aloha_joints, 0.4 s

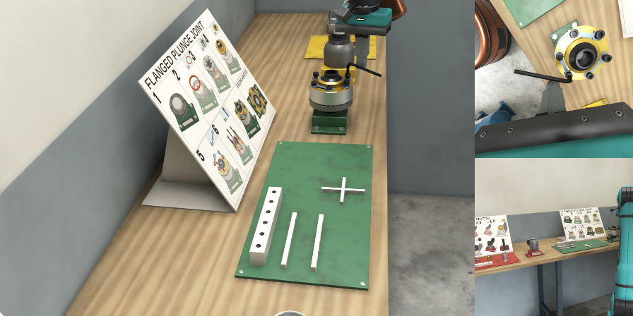R joints 47 10 89 0 80 64, 541 -513 946, 0 0 -100, 93 -36 0, 0. Camera 655 687 1427, 13 -85 -51, -99 -11 -8
[0.818, 0.180, 1.554, 0.000, 1.401, 1.120, 0.00]

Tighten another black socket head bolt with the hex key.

[0.755, 0.237, 1.480, -0.002, 1.419, 1.068, 0.00]
